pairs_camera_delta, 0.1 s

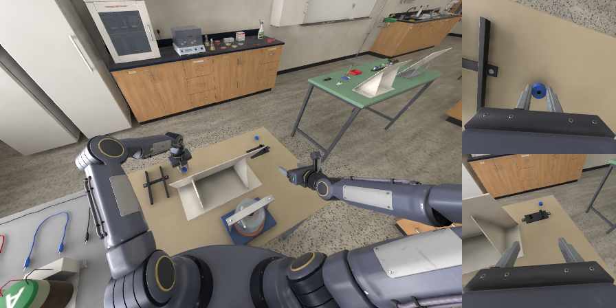R 263 59 679, -20 -21 96, 97 -18 17, 80. L -269 85 885, 0 67 74, 78 -46 42, 28. Base. Head 1 48. Camera 744, 0 -67 -74

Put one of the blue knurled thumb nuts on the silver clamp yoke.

L: position x=-12 y=-26 z=-28 rotation rx=-0.1 ry=+0.0 rz=+0.0 grip=-14 | base forward=+0 left=+0 turn_left=+0.0
